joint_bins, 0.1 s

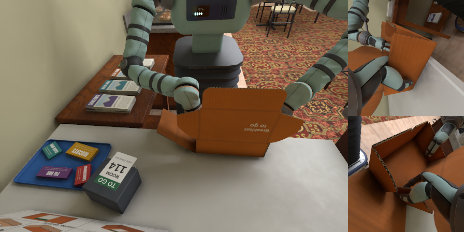R joints 37 22 -47 90 68 -87 -7, 431 -46 808, 12 -30 -95, 13 95 -28, 20, tips 12 35 104, 17 47 105, 5 89 105. L joints 62 60 -102 101 -4 -5 34, 441 177 807, 50 -3 -87, 2 100 -2, 4, tips 10 -30 103, 19 -46 104, 4 -47 103. Torso joints 310. Base. Camera 894 -72 1324, -75 -9 -66, -7 100 -6

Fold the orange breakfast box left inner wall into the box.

128 128 128 128 128 128 128 47 125 115 134 128 137 130 127 134 127 128 128 128 128 128 128 128 0 128 128 128 128 128 128 128 128 128 128 128 128 128
